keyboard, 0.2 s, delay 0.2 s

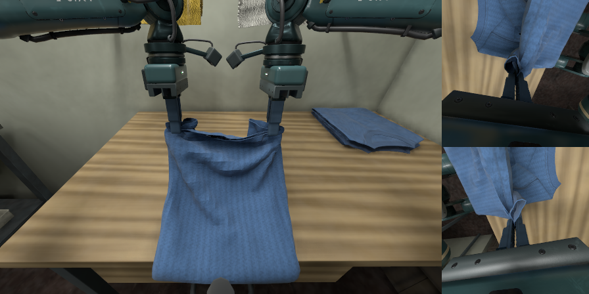R 109 170 313, 1 99 -13, 0 13 99, 5. L -95 169 318, 1 99 -13, 0 -13 -99, 4. Base. Head 0 35. Camera 1139, 0 57 82, 100 0 0

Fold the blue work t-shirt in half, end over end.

R> a1 f22 w17 k2 z2 L> f22 w17 k2 x4
